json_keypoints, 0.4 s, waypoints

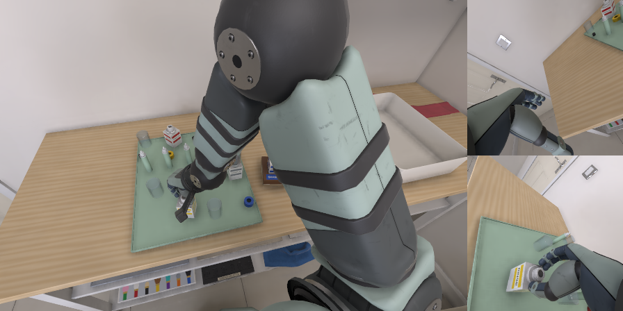R 445 -96 89, 0 -1 -100, 94 34 0, 31, tips 13 17 104, 20 61 105, 5 61 106, -8 34 55. L 457 327 203, 0 0 -100, -100 0 0, 81, tips 13 10 103, 18 -89 104, 3 -89 105, -11 -90 102. Base. Head -33 48. Camera 120 -42 598, 56 -36 -75, -54 -84 0
{"right": {"points": [445.1, -95.2, 208.6, 421.1, -104.5, 88.6, 469.2, -87.2, 88.6], "thumb": [12.6, 17.1, 104.4], "index": [19.5, 60.7, 105.3], "middle": [5.3, 61.0, 105.6], "ring": [-8.5, 34.1, 55.1]}, "left": {"points": [457.4, 327.0, 323.3, 406.9, 326.9, 203.4, 507.5, 326.8, 203.2], "thumb": [12.6, 10.3, 103.3], "index": [17.7, -89.0, 104.3], "middle": [3.4, -89.5, 105.3], "ring": [-10.6, -90.1, 102.1]}, "base": [0.0, 0.0, 0.000], "head": [-0.574, 0.845]}

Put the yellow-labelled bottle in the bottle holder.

{"right": {"points": [445.0, -95.3, 208.8, 428.3, -102.0, 88.8, 461.9, -89.9, 88.7], "thumb": [12.7, 24.3, 104.4], "index": [19.5, 52.2, 105.4], "middle": [5.3, 50.8, 105.6], "ring": [-8.5, 34.0, 54.6]}, "left": {"points": [457.4, 327.0, 323.3, 406.8, 327.0, 203.4, 507.4, 326.9, 203.2]}, "base": [-0.1, -0.1, 0.000]}
